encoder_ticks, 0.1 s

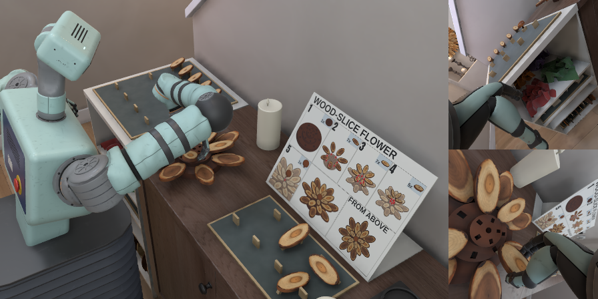R joints 118 30 -92 103 -133 133 -108, 422 -41 905, -38 -23 -89, 78 -60 -18, 38, tips 14 11 105, 17 62 105, 4 62 105. L joints -53 31 54 134 101 -68 -4, 178 492 808, 0 -1 -100, -100 0 0, 81, tips 13 10 103, 18 -89 104, 3 -90 105. Torso joints 162. Base. Camera -66 -1066 1816, 40 68 -62, 86 -51 -1
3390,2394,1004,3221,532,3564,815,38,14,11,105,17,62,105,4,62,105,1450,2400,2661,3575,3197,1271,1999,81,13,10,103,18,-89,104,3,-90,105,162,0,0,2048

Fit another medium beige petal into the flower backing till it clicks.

3378,2394,1000,3226,526,3551,819,24,15,40,98,17,43,100,3,52,102,1450,2400,2661,3575,3197,1271,1999,81,13,10,103,18,-89,104,3,-90,105,162,0,0,2048
